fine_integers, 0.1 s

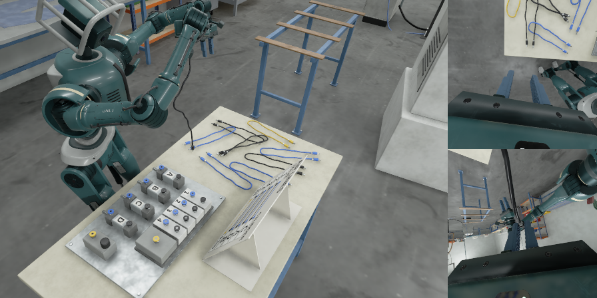R 383 80 555, -25 79 -56, -95 -30 0, 11. L 411 406 339, 16 -12 -98, -57 -82 0, 35. Base. Camera 602 -1055 1038, -4 75 -66, 99 11 6
38311,7984,55479,-19115,13925,10189,1132,41135,40619,33884,29249,-9085,2978,3542,0,0,0

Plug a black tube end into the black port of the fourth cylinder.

40025,8856,49932,-19129,13933,10156,0,41012,40731,33989,29296,-8979,2981,3541,-8,-5,-1
